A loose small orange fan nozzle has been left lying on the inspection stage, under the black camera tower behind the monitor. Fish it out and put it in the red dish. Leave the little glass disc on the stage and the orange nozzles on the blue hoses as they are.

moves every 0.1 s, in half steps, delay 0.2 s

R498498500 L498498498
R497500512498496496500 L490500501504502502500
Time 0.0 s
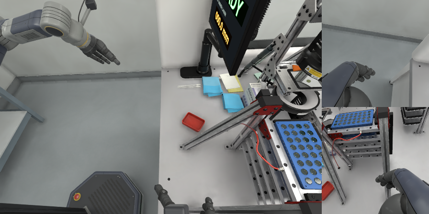C555 R507600258486573567590538478096t515488623i521606624m504606625r487607622l472604602e473611180 L447603381559580491544459420095t515512623i521394624m504394625r487393622l472396602e356569382

R496502533497492492500 L480504502511506505500
R495504559494486487500e531472510 L466506504517510508500
R495506579490480483500e546452517 L457508507524514511500
R495506589489476479500e557456536 L451510508528516513500
R495506595489476477500e561466553 L449510508528518513500
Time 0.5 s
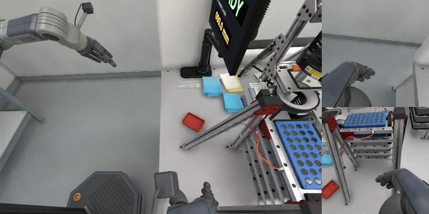C555 R507601268486576563594530484096t515488623i521606624m504606625r487607622l472604602e477608182 L442604382555584496541469414095t515512623i521394624m504394625r487393622l472396602e353568382

R495506595489476479500e560468563 L449510508528518513500
R495508595489476479500e554468568 L448510506530518513500e456498489
R495508595489476477500e551470572 L448510506530516513500e456504489
R493506595491476477500e544470579 L448510506528516513500
R493506595491476479500e536484584 L448510506528516515500
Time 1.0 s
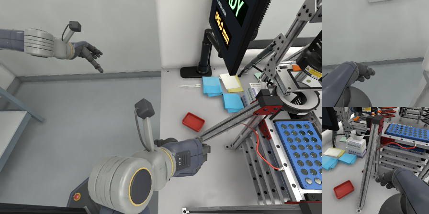C555 R506603294489585551599510505096t515488623i521606624m504606625r487607622l472604602e493597196 L427608385545589511527499404095t515512623i521394624m504394625r487393622l472396602e341565380

R495508593489476479500e529488589 L448512506528516515500
R497508593489476477500e524482582 L448512506528518513500
R495508593489476477500e518476582 L448512506528518513500
R495508593489476477500e513474579 L448512506530516513500
R495508593491474479500e506476580 L448512506530516513500
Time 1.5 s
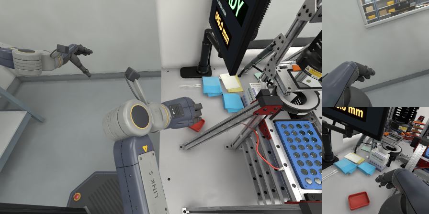C555 R506606320496592540595491528096t515488623i521606624m504606625r487607622l472604602e503591219 L413611388536589529509528404095t515512623i521394624m504394625r487393622l472396602e326563374

R497508593491476479500e501482576 L448512506528516513500
R497508593489476477500e496480581 L448510506528518513500
R495508593489476477500e491478580 L448510506528518513500
R495508593491476479500e487480574 L448512504530516513500
R497508591491476479500 L450512504530516513500
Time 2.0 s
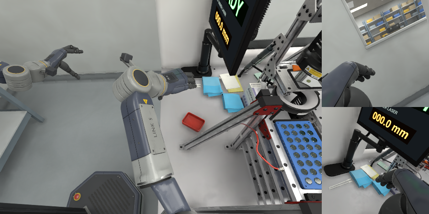C555 R505609346507595530582478552096t515488623i521606624m504606625r487607622l472604602e504584241 L399614391532582547489553416095t515512623i521394624m504394625r487393622l472396602e310560364

R498508587491476479500 L452510506527518511500e450494435
R499506573492480483500 L458508505523514509500e466490448
R498504553494486487500 L470506502517510508500e482488468
R500504530499492492500 L484504500511508505500e494490485
L494500499e499494494
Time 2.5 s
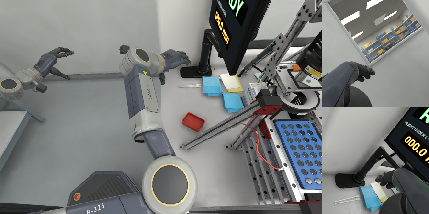C555 R504611370519595523565470570096t515488623i521606624m504606625r487607622l472604602e499580261 L386617393531572562472569433095t515512623i521394624m504394625r487393622l472396602e296559347

hold
R502498496500500500500
hold
hold
hold
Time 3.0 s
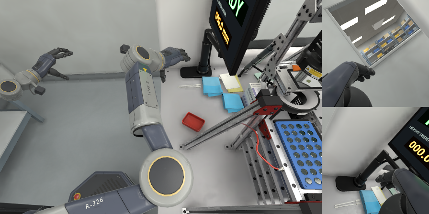C555 R504611372520595523562469572096t515488623i521606624m504606625r487607622l472604602e498580264 L385618393531571563469571436095t515512623i521394624m504394625r487393622l472396602e295557345

L500498496
R501498494 L499496494
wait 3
Rt501500500i500501500
Rt520512503i501507497m500504500r500501500
Rt550542495i502517492m500514497r499509497l499502499
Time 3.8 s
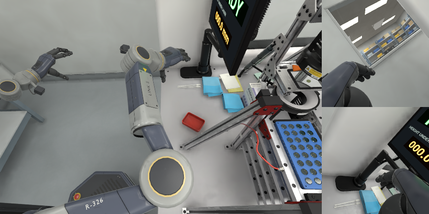C555 R504611372520595523562469572096t515488623i521606624m504606625r487607622l472604602e498579264 L384618393531571563469571436095t515512623i521394624m504394625r487393622l472396602e295557344

Rt558571477i504531479m500534488r498516493l495508495
Rt532587458i504529478m500533485r496529483l491514489
Rt492576457m501527483l491514487
Rt477545474i502509491m501514488r497518485
Rt483517491i501504496m500507493l497504495
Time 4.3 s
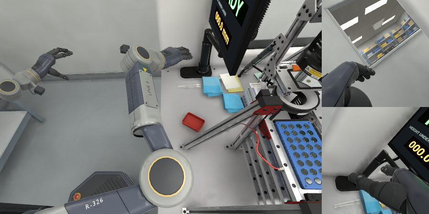C555 R504611372520595523562469572051t580572592i525635606m504642612r484632610l465615595e498579264 L384618393531571563469571436095t515512623i521394624m504394625r487393622l472396602e295557344

Rt495500502i497490508m499492506r499503497
Rt496486510i491460524m499448522r501478515l499492506
Rt488471513i491429524m500406502r504425516l506455515
Rt477461506i496429512m502412466r507404479l514427492
Rt470459495i500450499m503450454r506430450l514435463
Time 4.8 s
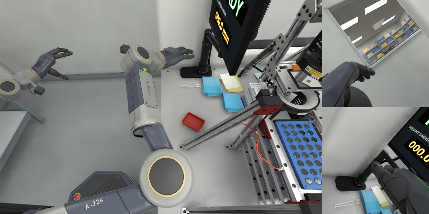C555 R504611372520595523562469572007t556593584i519613621m503616624r483627611l462612596e498579264 L384618393531571563469571436095t515512623i521394624m504394625r487393622l472396602e295557344

Rr503474457l517473456
Rt487484495
Rm500499494r500500494
R500500496t498498499i500497499l500500498 L500500496
R500508496t498499499e500510500 L500508496e503512506
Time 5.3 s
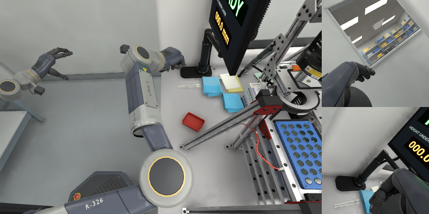C555 R504611372520595523562469572000t524546582i517550625m506544579r490540570l477539561e498579264 L384618393531571563469571436095t515512623i521394624m504394625r487393622l472396602e295557344

R500522498e500524502 L500522498e503526506
R500536498e500536502 L500536498e501540506
R500542498e500540500 L500542498e501546506
R500538498e500538500 L500538498e500542504
R500532496e500534500 L500532498e502536502
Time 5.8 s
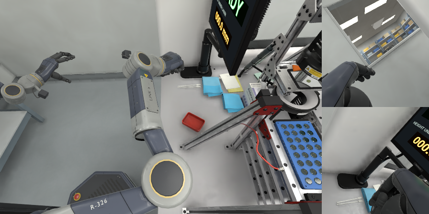C555 R504617372520595523562469572000t521545580i517548625m506544575r490540567l477539560e498584264 L385624393531571563469571436095t515512623i521394624m504394625r487393622l472396602e295563345

R500530496e500534500 L500530496e502534502
R500530496e500534502 L500530496e502534502
R500534498e500536502 L500532498e502536502
R500534498e500536502 L500534498e502536502
R500534498e500536502 L500534498e502536502
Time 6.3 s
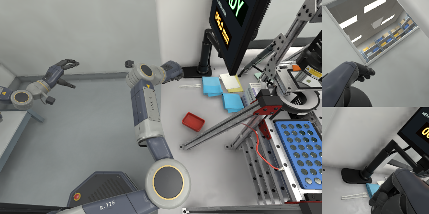C555 R504627372520595523562469572000t521545580i517548625m506544575r490540567l477539560e498594264 L385634393531571563469571436095t515512623i521394624m504394625r487393622l472396602e294573345

R500534496e500536500 L500534496e502536502
R500534496e500536500 L500534496e502536502
R500526498e500534502 L500526498e504526500
R500512498 L500512498e504512498
hold
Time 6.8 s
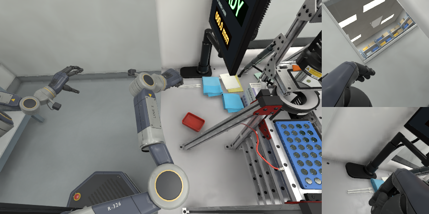C555 R504637372520595523562469572000t521545580i517548625m506544575r490540567l477539560e498604264 L385644393531571563469571436095t515512623i521394624m504394625r487393622l472396602e295583345

hold
hold
hold
R516512512
R534526528
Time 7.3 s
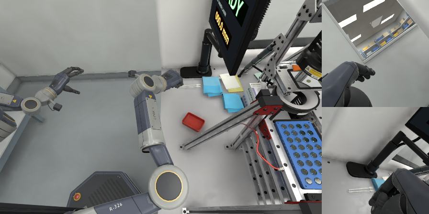C555 R504638372520595523562469572000t521545580i517548625m506544575r490540567l477539560e498607264 L385645393531571563469571436095t515512623i521394624m504394625r487393622l472396602e295584345

R547538541
R556544550e476514537
R561548553
R559546553
R550542544
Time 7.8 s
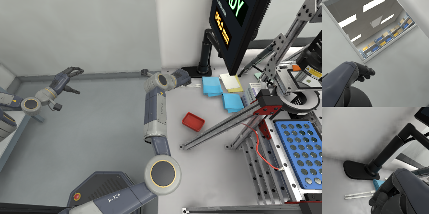C555 R516647383520595523562470572000t521545580i517548625m506544575r490540566l477539560e494610271 L385645393531571563469571436095t515512623i521394624m504394625r487393622l472396602e295584345

R538536532
R524524517
R511516507
R504514502
R502514500
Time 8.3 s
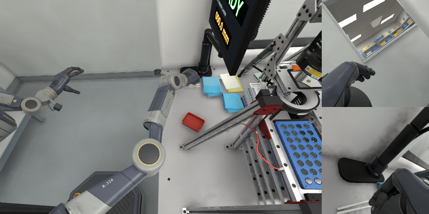C555 R526657392520595523562470572000t521545580i517548625m506544575r490540566l477539560e484614283 L385645393531571563469571436095t515512623i521394624m504394625r487393622l472396602e295584345

R500514498 L500498498
R500516498
R500516498
R500514496
R500508496
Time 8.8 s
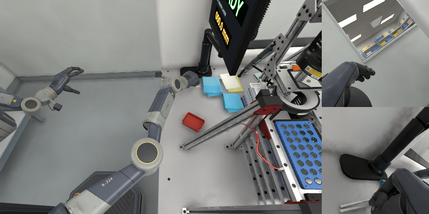C555 R527662393520595523562470572000t521545580i517548625m506544575r490540566l477539560e482616285 L385645393531571563469571436095t515512623i521394624m504394625r487393622l472396602e295584345

Ri500499500
hold
hold
R483506494
R465506494
R457504495
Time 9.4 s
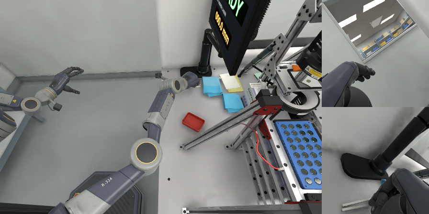C555 R527663393520595523562469572000t521544580i517547624m506544575r490540566l477539560e481617285 L385645393531571563469571436095t515512623i521394624m504394625r487393622l472396602e295584345

R455504495e507496493
R455504495
R455502495
R457502495
R457502495
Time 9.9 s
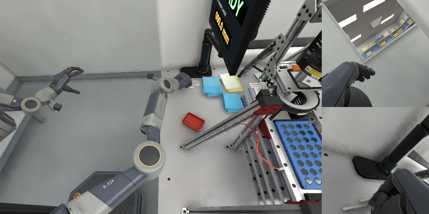C555 R516663393521595524562469572000t521544580i517548625m506544575r490540566l477539560e484617282 L385645393531571563469571436095t515512623i521394624m504394625r487393622l472396602e295584345

R455502495
R455502495
R455500495
R455500497
R459500497
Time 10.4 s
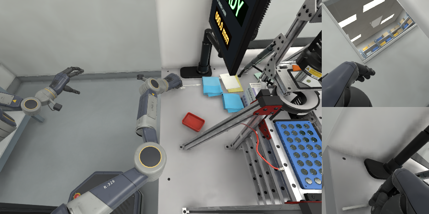C555 R505663392521595524562469572000t521544580i517548624m506544575r490540566l477539560e485617282 L385645393531571563469571436095t515512623i521394624m504394625r487393622l472396602e295584345

R465500496e495496509
R479500496
R492500497i500501500
hold
hold
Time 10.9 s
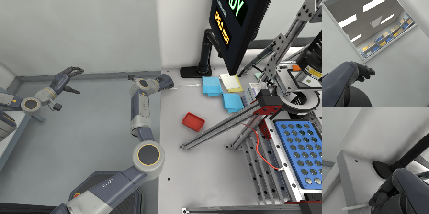C555 R495663392521595523562469572000t521544580i517547624m506544575r490540566l477539560e484617283 L384645393531571563469571436095t515512623i521394624m504394625r487393622l472396602e295584345

R492486497
R484474498
R478464499
R473460497
R476460499i500502501
